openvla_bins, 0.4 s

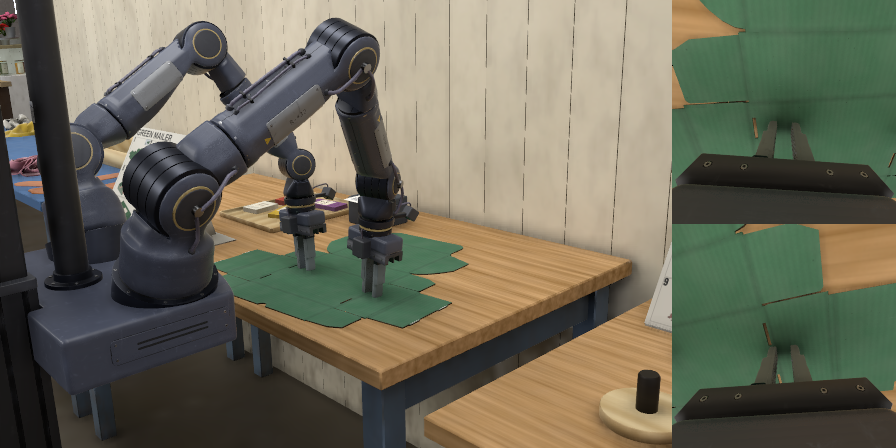R 72 128 1458, -3 94 34, 64 28 -72, 19. L -66 88 1624, 8 98 20, 63 10 -77, 20. Base. Camera 531, -4 -96 -27

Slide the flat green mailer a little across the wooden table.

132 128 127 128 129 128 46 132 128 127 128 128 128 46 128 128 128
